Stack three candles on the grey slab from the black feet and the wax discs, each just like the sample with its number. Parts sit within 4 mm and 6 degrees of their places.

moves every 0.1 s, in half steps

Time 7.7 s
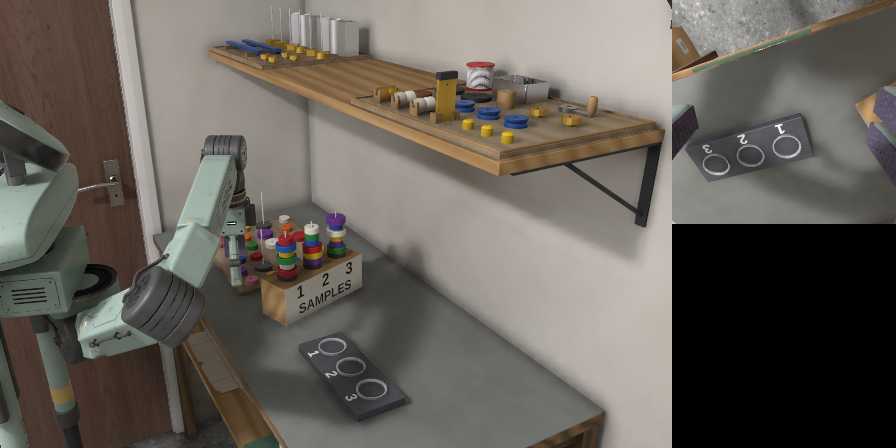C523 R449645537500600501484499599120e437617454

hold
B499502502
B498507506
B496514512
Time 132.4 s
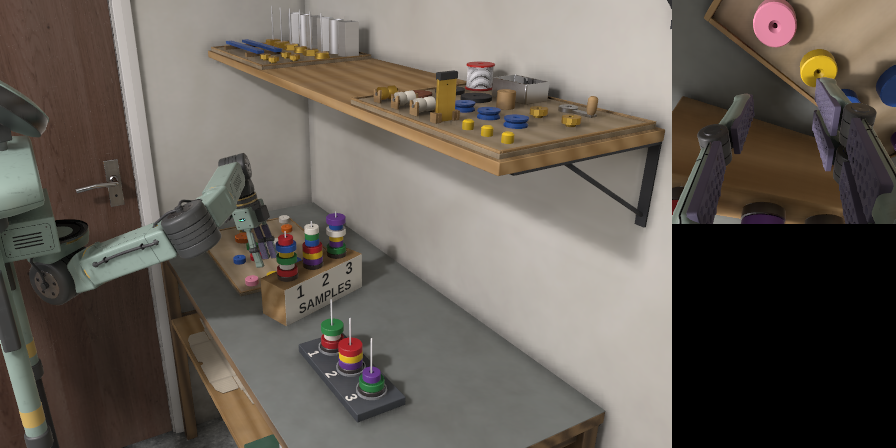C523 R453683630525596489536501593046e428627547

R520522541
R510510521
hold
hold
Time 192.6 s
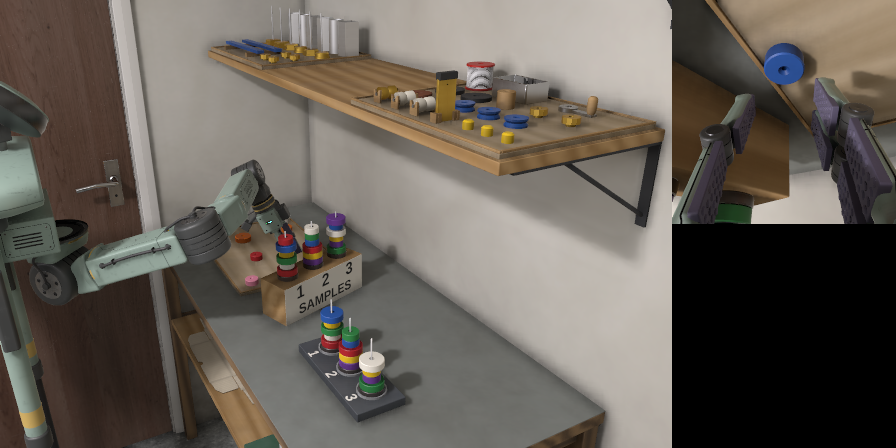C523 R469686640542591499502500600044e431633551

R498536501
R498546501
R500544500
R500530500
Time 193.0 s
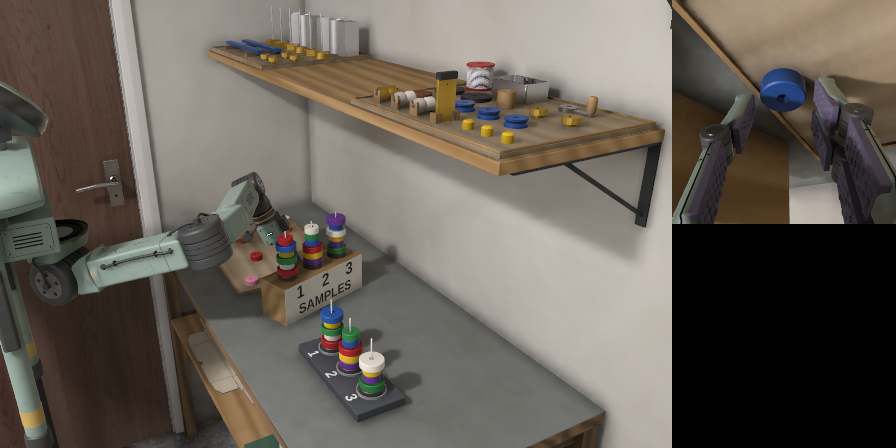C523 R469695640542591499502500600044e432636551

R499516498502498499460
R499506498502498499460
R500502500500500500460
R501500502500502500464
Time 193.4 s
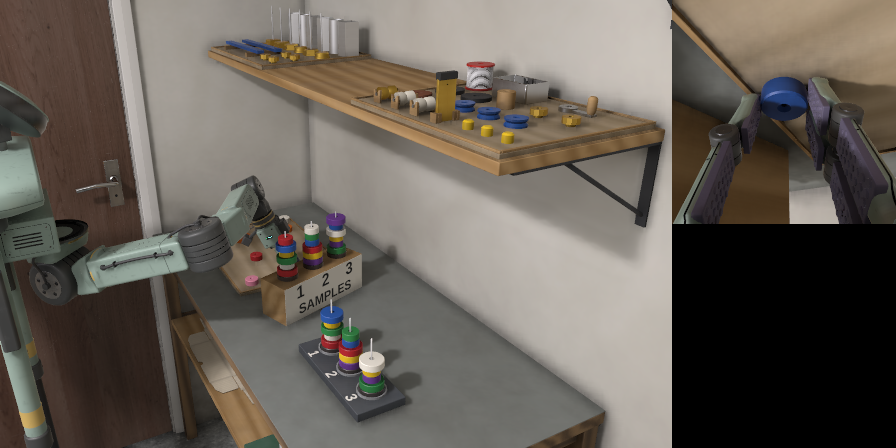C523 R469696640543591500501499600035e432637550

hold
hold
R500496500
R499478498
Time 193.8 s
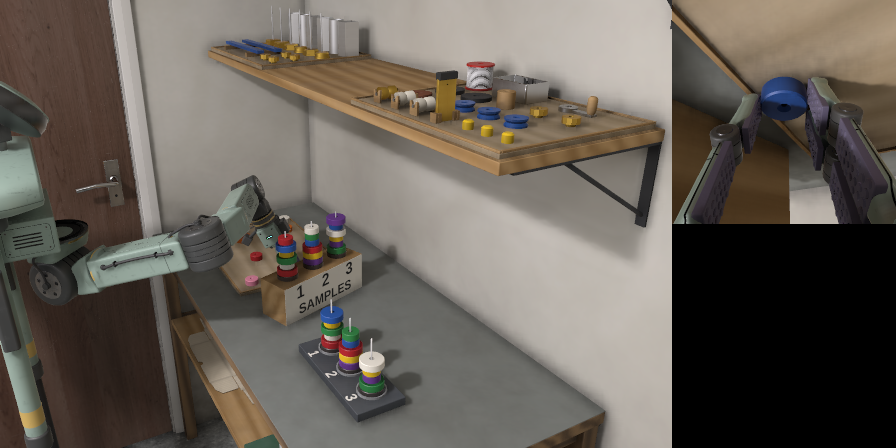C523 R469696640543590500502499600034e432637550

R493456492
R475436466
R455428436
R439432409498502501500e460468415
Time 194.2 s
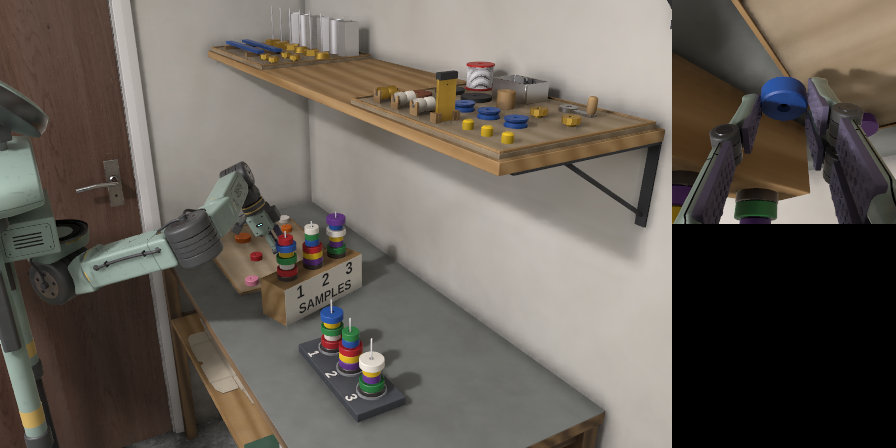C523 R463683631543590500502499600034e428631543

R432442398498504501500e452476406
R428448393e444480403
R430450389498506501500e436484402
R443452386497506503500e431496403
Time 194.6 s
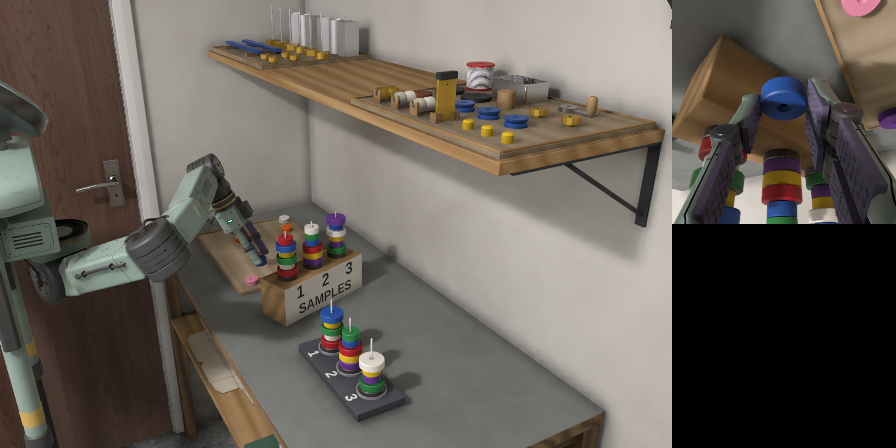C523 R448671609544590499505499600034e417627522

R459454380497506503500
R484456373498506501500
R509462370498506501500
R536470371498506501500
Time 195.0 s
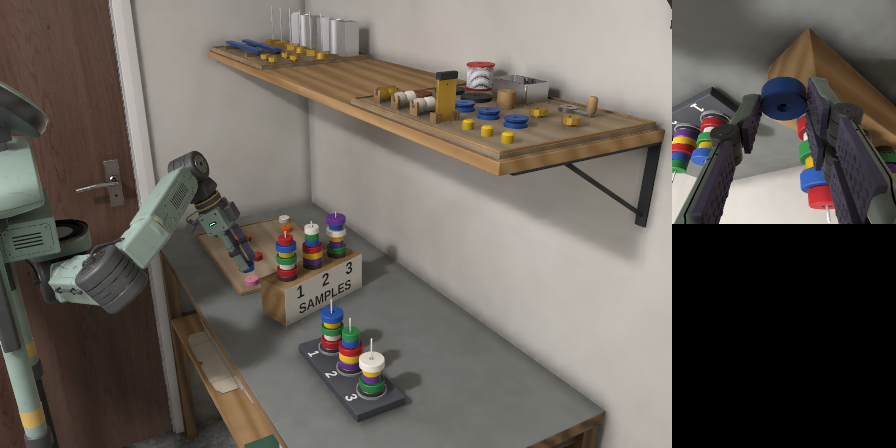C523 R446662582543590497508499600034e400631502

R557476376498506501500e429518443
R574482387498506501500e437498462
R587484392498506501500e461502476
R596488397499506498500e483514486
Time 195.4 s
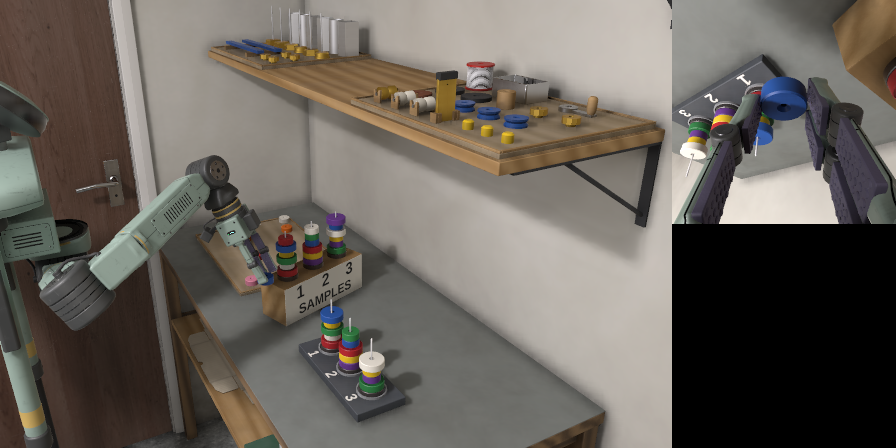C523 R462659559541591496512499599034e388633493

R602492401499506498500
R606494402499506498500
R604494406
R603494408500504497500
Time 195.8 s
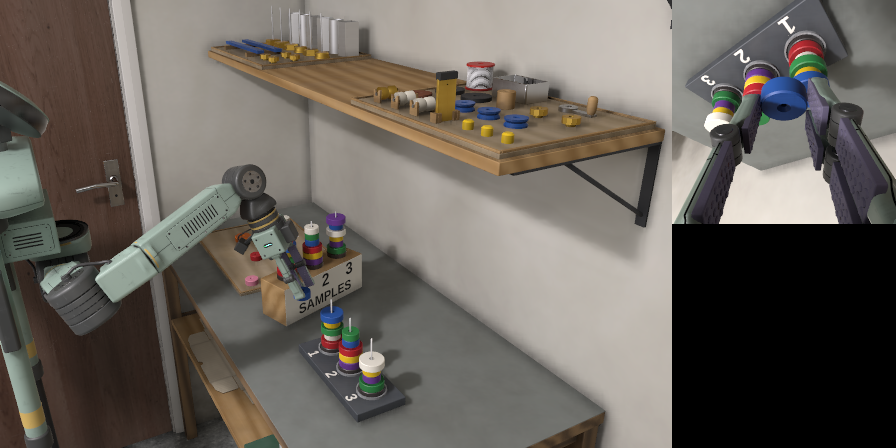C523 R483657539541591494515499599034e390636493

R603494405500504497500
R603498405497504497500
R604502406497504497500
R592508417497504497500
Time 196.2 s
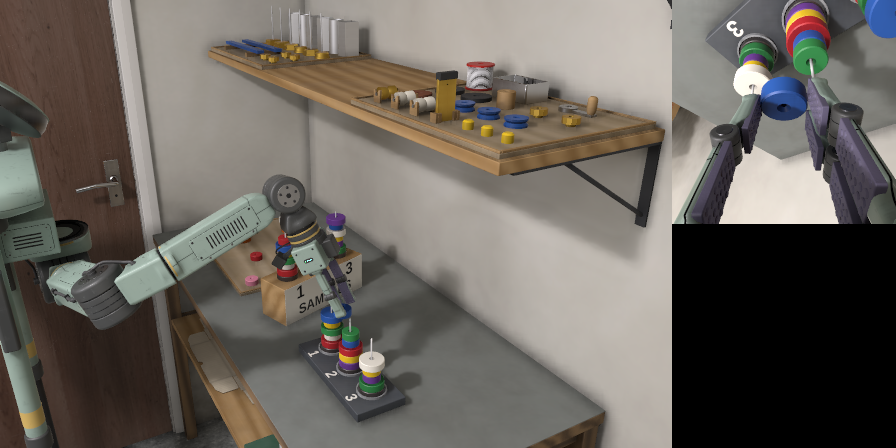C523 R504657519541591493518499598034e398637498

R580514427
R559514449
R541514464
R521508484
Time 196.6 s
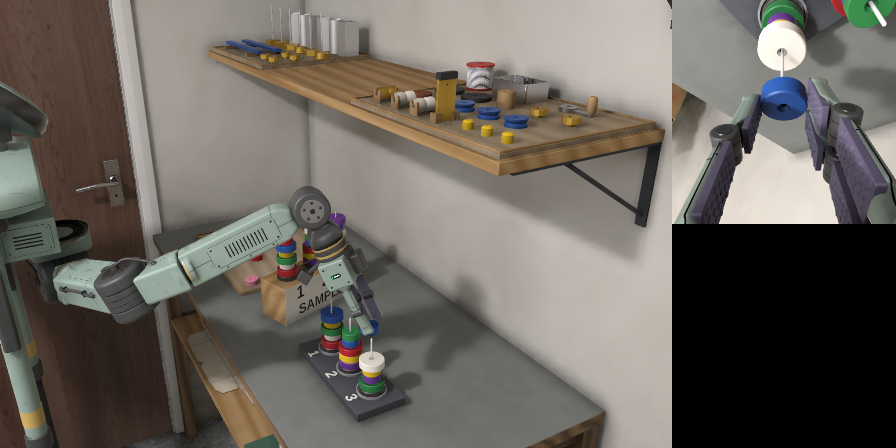C523 R515659509542591492518500598034e406638504

hold
hold
hold
R500510500501502502500
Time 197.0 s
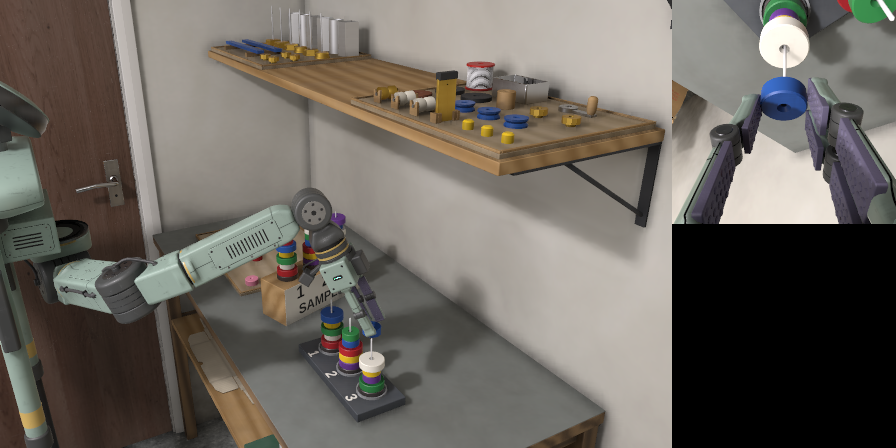C523 R515659509542590492519500598034e406638504

R500518500
R501522502
R500522500
R500534500
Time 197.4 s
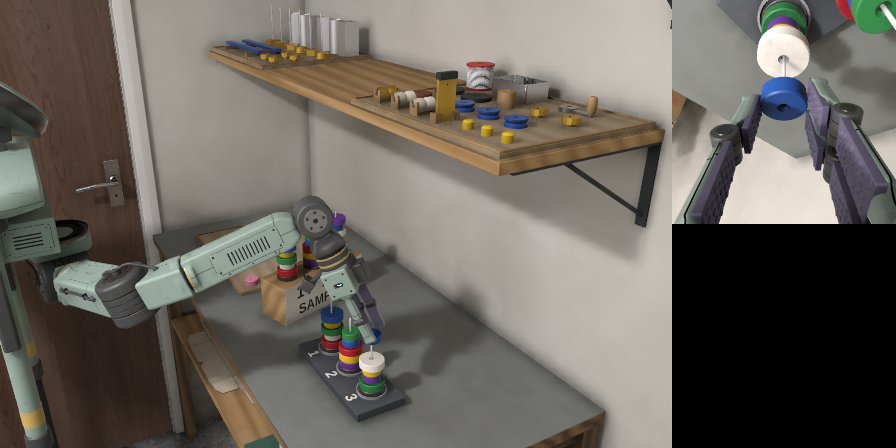C523 R515664509541591492519500598034e406640503

R500546500
R500548500
R500540500
R500526500
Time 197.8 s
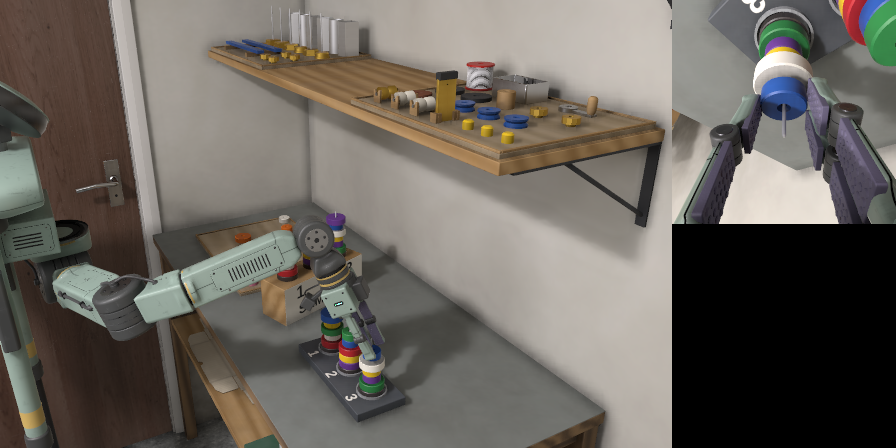C523 R516674509541591492519500598034e405645501

R500510500500500500510
hold
hold
hold
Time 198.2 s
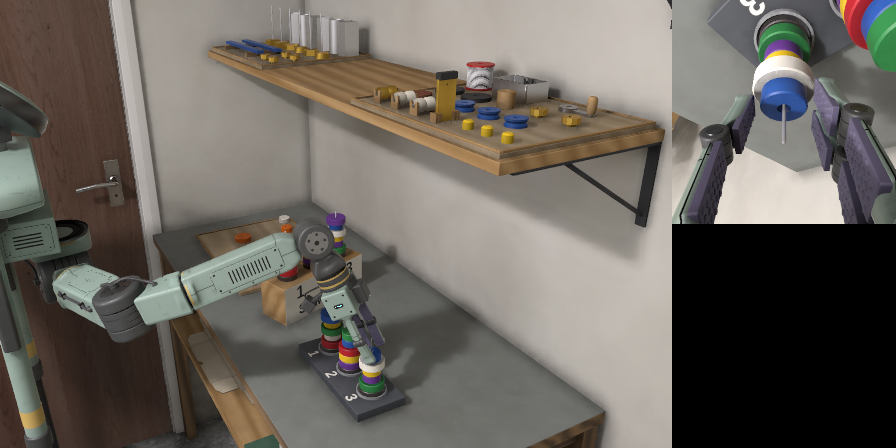C523 R515674509541591492519500598045e405645500

hold
hold
R481488503
R460474509
R430458524e455490467
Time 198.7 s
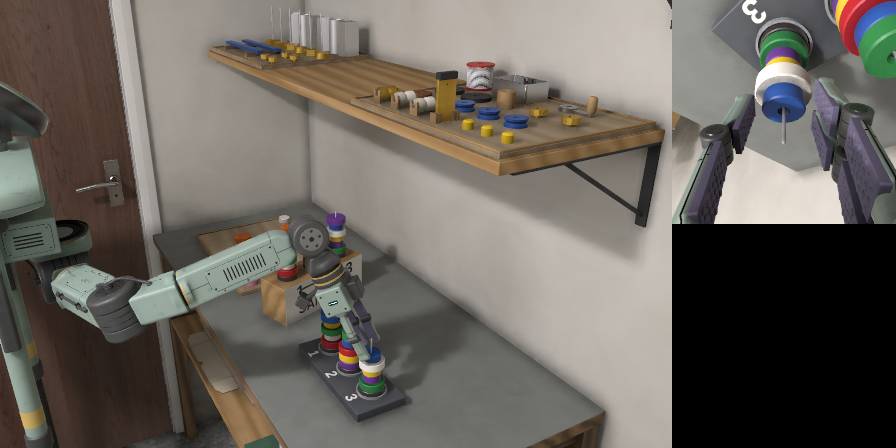C523 R511672510541591492519500598045e402644498

R408454541501500502500
R394462564501500504500
R391474582
R396486594501500507500
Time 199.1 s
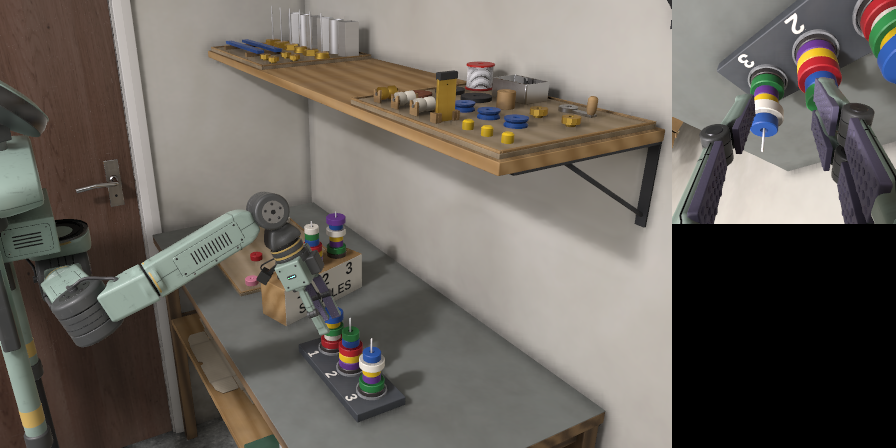C523 R491664522541591492519500598045e390641491

R397492598
R398492599502500509500
R400494598
R401496605502500509500
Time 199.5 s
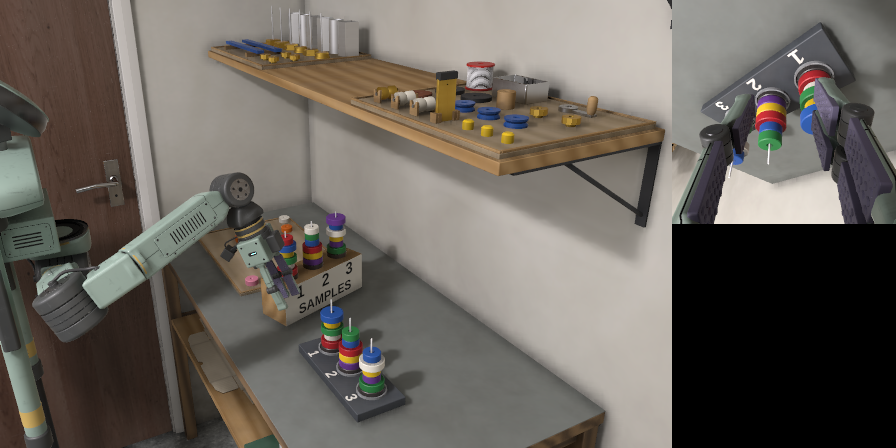C523 R470662543538592492520500598045e385637490

R406498606502500509500
R414502612502500509500
R421506617502498509500
R431510624502498509500
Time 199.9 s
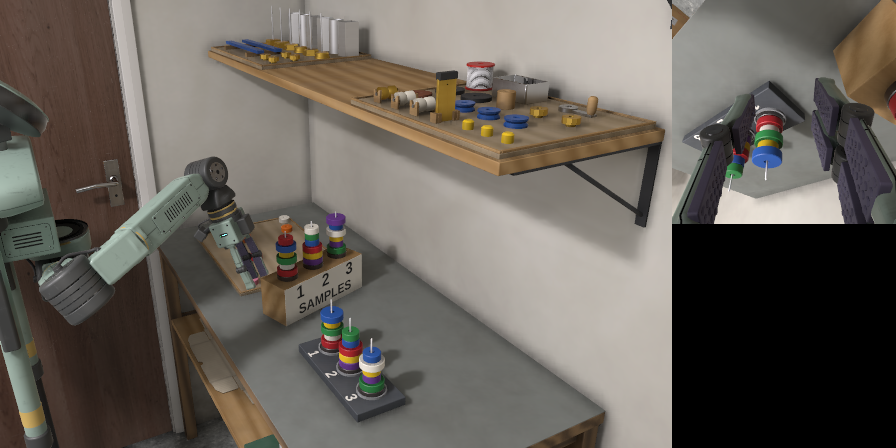C523 R452662566534594493519500598045e389630494

R440514626504500507500
R450520634504500507500
R461524635504500507500
R472528636504500507500e598496603
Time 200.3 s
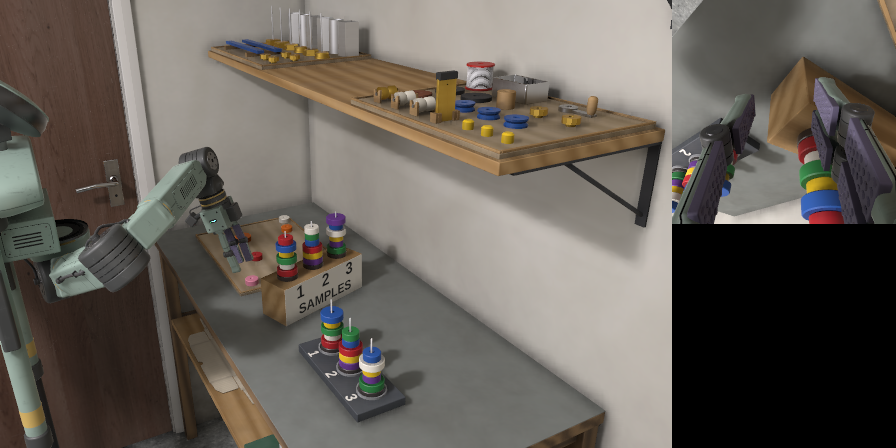C523 R441666593529595494520500598045e403622509

R482530638504500507500e597506614
R493534641504498507500e585504622
R499536636502498506500e579522627
R503538638e572532631
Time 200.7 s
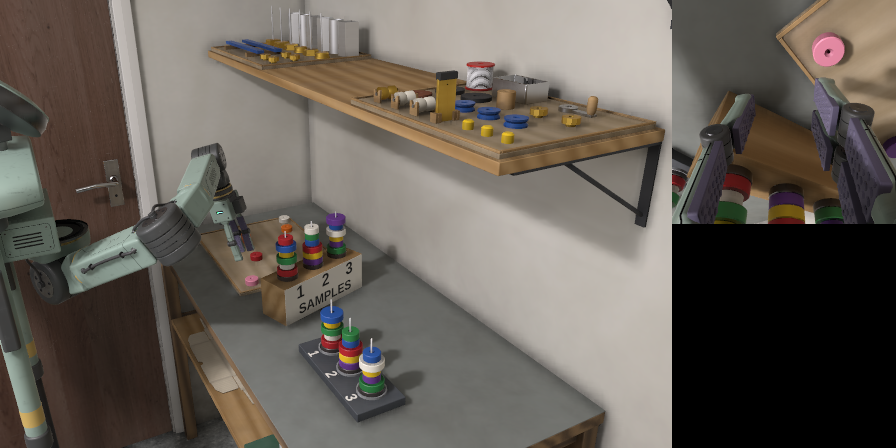C523 R439673621524597495519500598045e422624534

R508540639503500503500e555526633
R509538638503500503500
R506536635503500503500
R507536624503500503500
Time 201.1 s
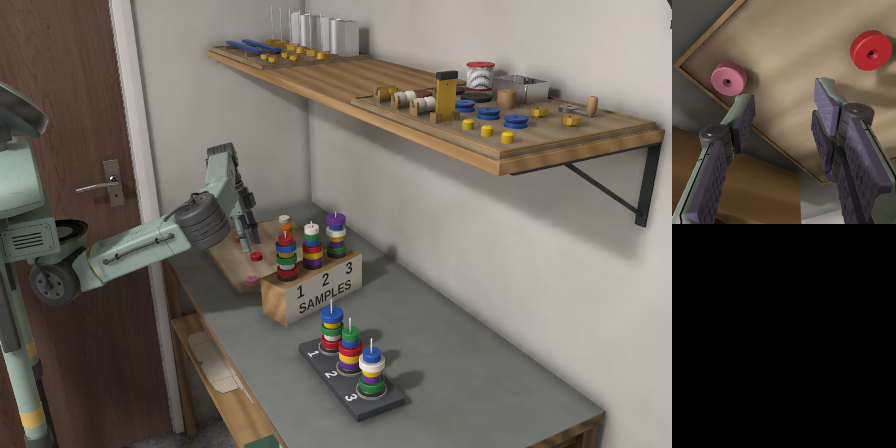C523 R440681649521598495520501598045e431628562

R507530605
R505522575
R504514553504498499500
R504506526
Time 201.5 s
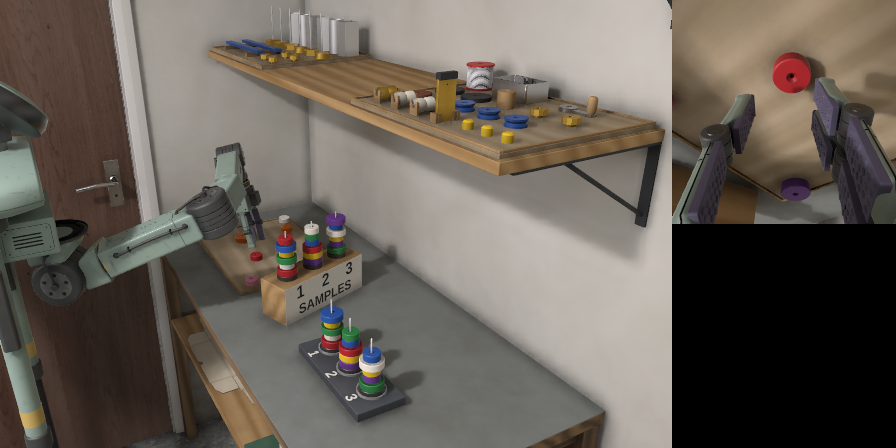C523 R441686667520598495520501598045e432631579

R502502509
hold
hold
R499520498
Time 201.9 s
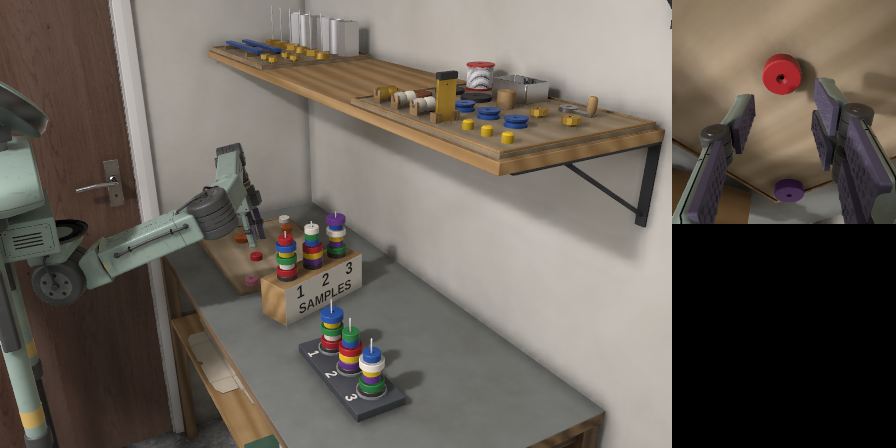C523 R441686668520598496519500598045e432632579

R496538498
R497550497
R497546500
R500532500
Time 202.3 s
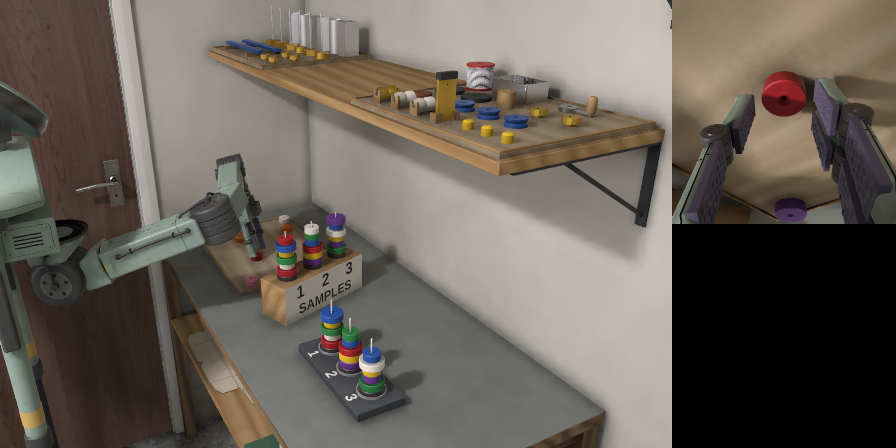C523 R441695667520598496519500598045e433635579

R500516500500500500460
R500504500500500500460
R500502500500500500460
R500500500500500500461
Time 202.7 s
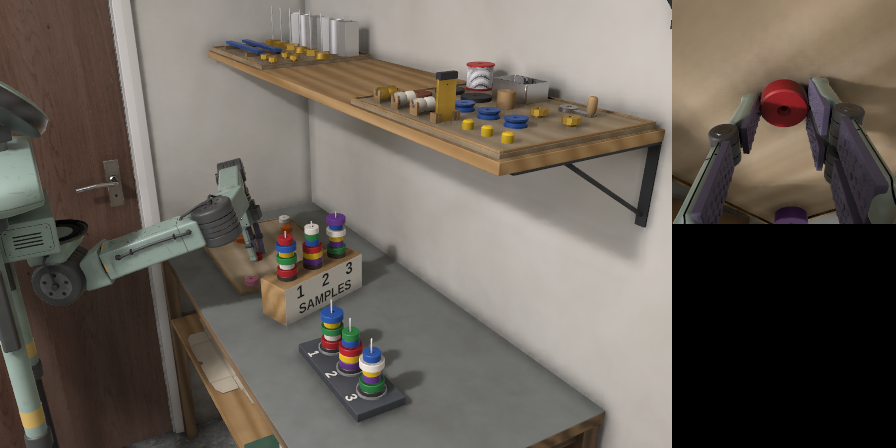C523 R441697667520598496519500598035e433636579

hold
hold
R500496500
R500480500
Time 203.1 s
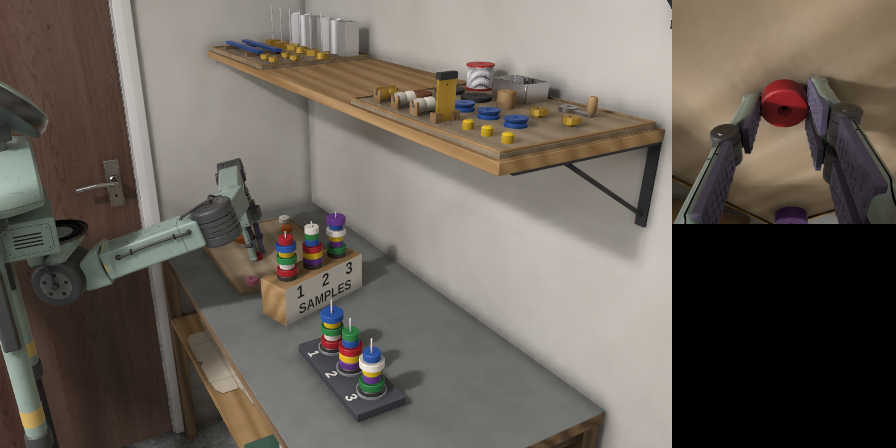C523 R441697667520598496519500598034e433636579

R499458493
R497442457
R497436418
R496440389
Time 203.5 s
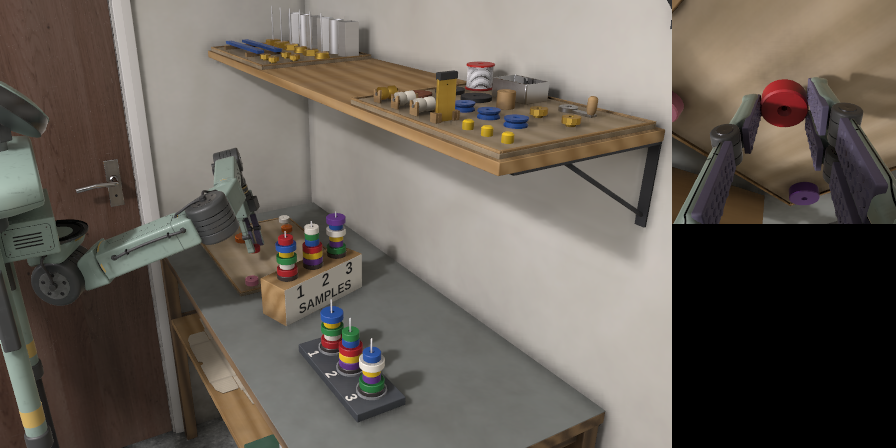C523 R440686659521598497519499598034e432630570

R496452376
R496460371
R494460365
R494460365
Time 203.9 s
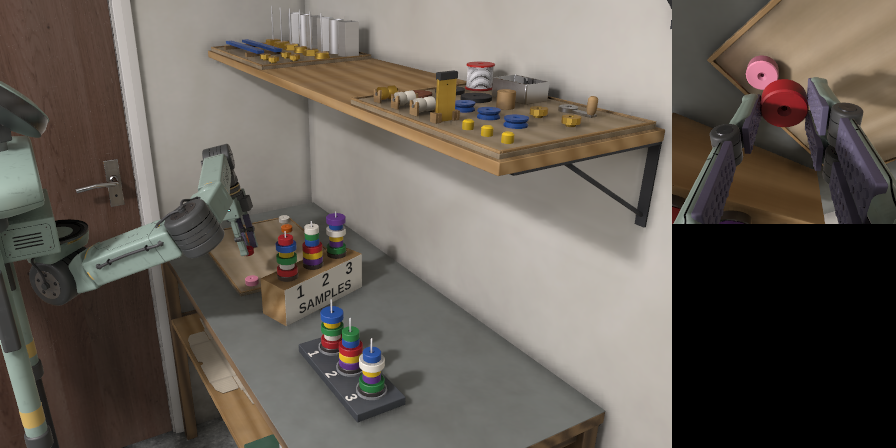C523 R439677633521598497519499598034e427627544

R496462365
R500462367
R503464367
R512464368
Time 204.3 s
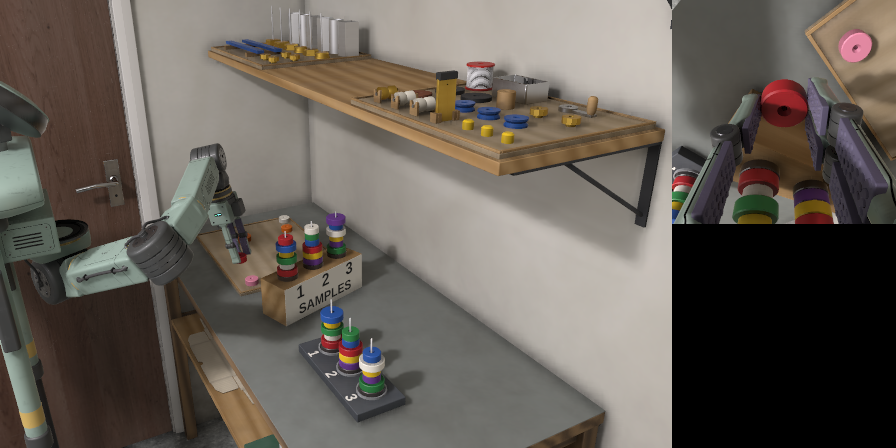C523 R439668605521598497519498598034e415628519

R522468370e421504407
R538470374e420500421
R554472379497500500500e433506439
R574480390e443494459
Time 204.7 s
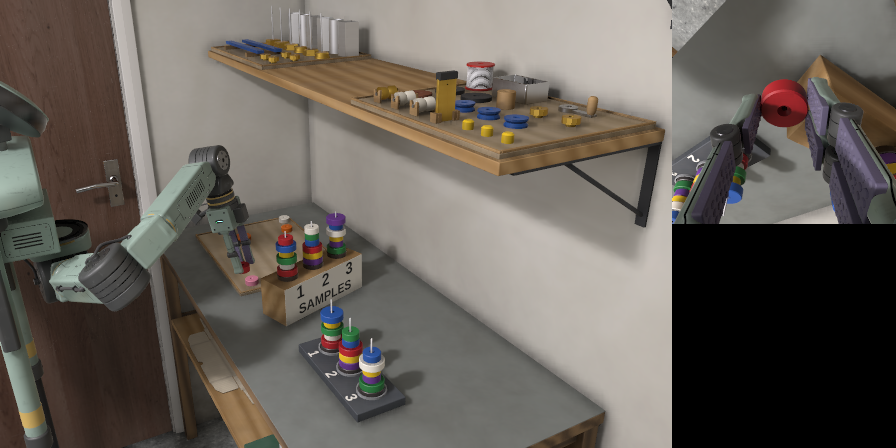C523 R446662578520598497519499598034e400631502

R592486404e466490479
R609492421e499500498
R619498433
R623502440
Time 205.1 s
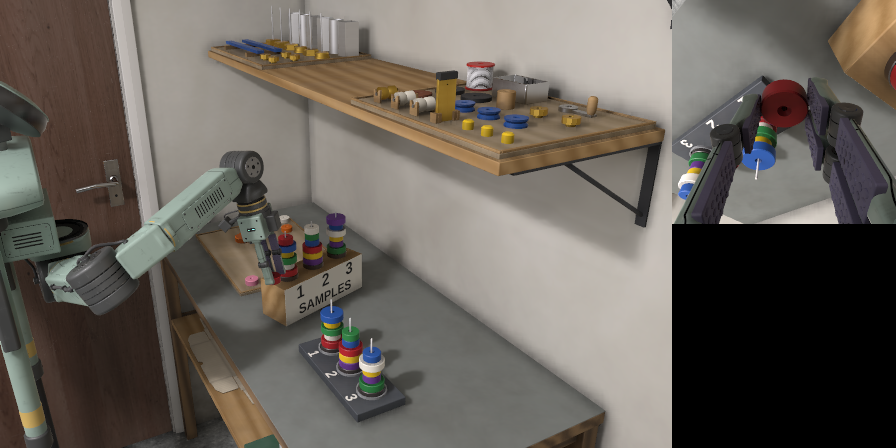C523 R467660561520598497519500598034e398631500

R623502440
R610502446
R597500455
R570500468
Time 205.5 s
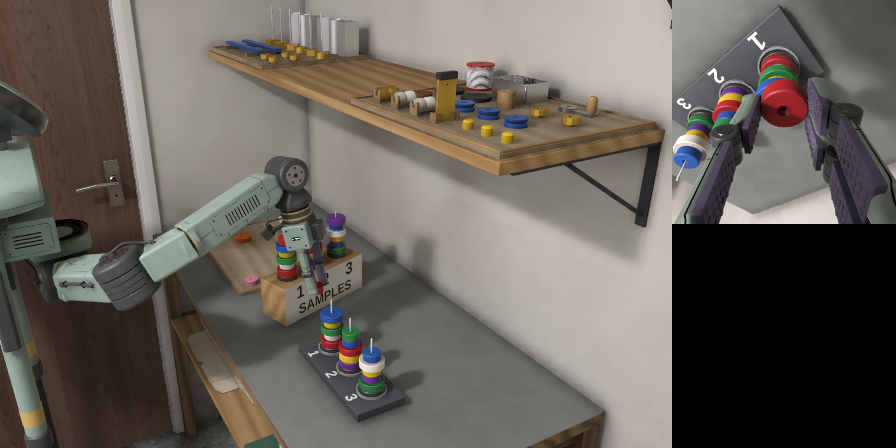C523 R490660550520598497519500598034e406632507

R548500479
R523502490499500498500
R509500498
hold
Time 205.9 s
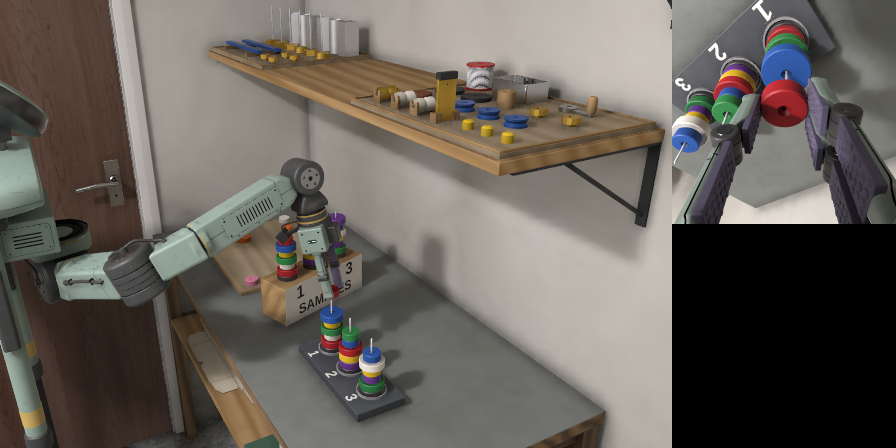C523 R496660547520598496519500598034e409632509

R501500502
hold
R501510502
R503518503
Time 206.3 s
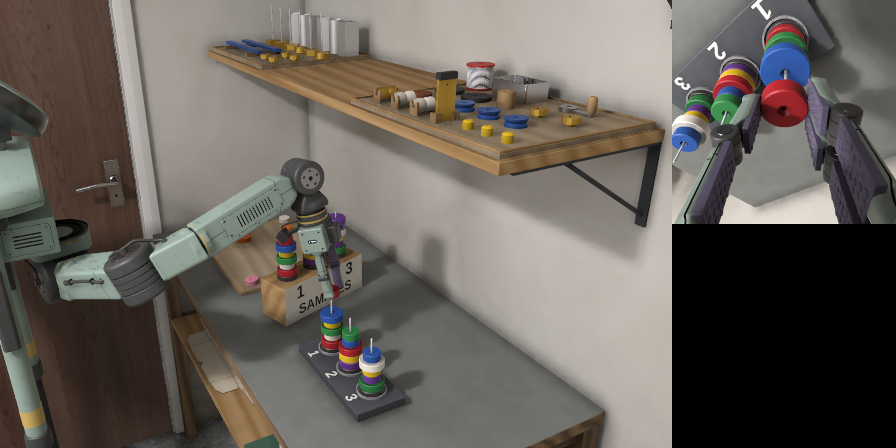C523 R497661547520598496519500598034e409632509

R503526500
R502530499
R500536500
R500538500
